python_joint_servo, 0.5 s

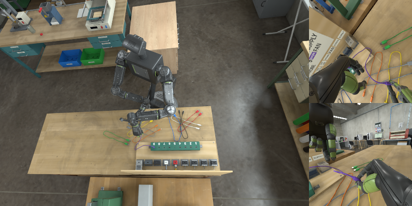R joints 64 -8 -106 90 -4 -101 155, 471 153 80, 64 43 -64, 72 -63 30, 0, tips 16 37 124, 16 57 126, 7 45 63, -10 43 56, -22 42 51. L joints 74 36 -64 90 57 -107 63, 525 224 163, -38 0 -93, -86 -39 35, 24, tips 15 -27 124, 23 -67 125, 6 -66 125, -10 -40 66, -21 -39 60. Torso joints 464. Base. Camera 704 710 1492, -31 -34 -89, -51 85 -15
right.servo_j([1.111, -0.134, -1.852, 1.572, -0.073, -1.767, 2.703])
right.gripper.move(0.000)
right.move_thumb(0.016, 0.037, 0.124)
right.move_index(0.016, 0.057, 0.126)
right.move_middle(0.007, 0.045, 0.063)
right.move_ring(-0.010, 0.043, 0.056)
right.move_little(-0.022, 0.042, 0.051)
left.servo_j([1.292, 0.637, -1.114, 1.566, 0.997, -1.866, 1.094])
left.gripper.move(0.024)
left.move_thumb(0.015, -0.027, 0.124)
left.move_index(0.023, -0.067, 0.125)
left.move_middle(0.006, -0.066, 0.125)
left.move_ring(-0.010, -0.040, 0.066)
left.move_little(-0.021, -0.039, 0.060)
torso.move(0.464)
base.move(0.000, 0.000, 0.000)

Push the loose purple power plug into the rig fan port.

right.servo_j([1.111, -0.135, -1.853, 1.569, -0.073, -1.766, 2.702])
right.move_thumb(0.018, 0.051, 0.119)
right.move_index(0.019, 0.042, 0.120)
right.move_little(-0.021, 0.041, 0.052)
left.servo_j([1.420, 0.385, -1.354, 1.105, 1.245, -1.924, 1.002])
left.move_index(0.023, -0.067, 0.126)
left.move_ring(-0.010, -0.040, 0.067)
left.move_little(-0.021, -0.039, 0.059)
